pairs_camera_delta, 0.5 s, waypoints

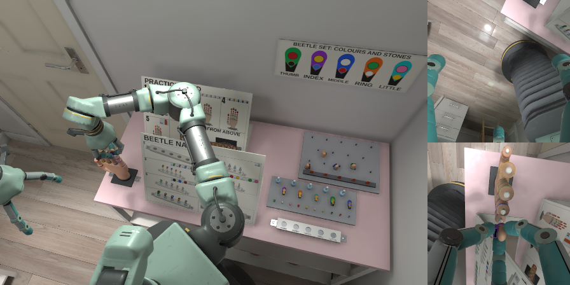R -338 31 1066, 8 49 87, 60 -72 35, 12, tips 0 -14 146, 14 8 146, -10 6 146. L -478 149 828, 8 49 87, 73 -62 28, 142, tips 0 82 147, 71 -41 147, -71 -41 147. Base. Camera 1149, -8 -49 -87

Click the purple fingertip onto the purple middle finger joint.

R: position x=+2 y=+9 z=+14 rotation rx=-0.1 ry=-1.0 rz=-1.7 grip=-12 thumb thumb_x=+0 thumb_y=+5 thumb_z=-2 index index_x=-9 index_y=-5 index_z=-4 middle middle_x=+7 middle_y=-2 middle_z=-3 | L: position x=+0 y=+0 z=+0 rotation rx=+0.1 ry=+0.0 rz=+0.0 | base forward=+0 left=+0 turn_left=+0.0
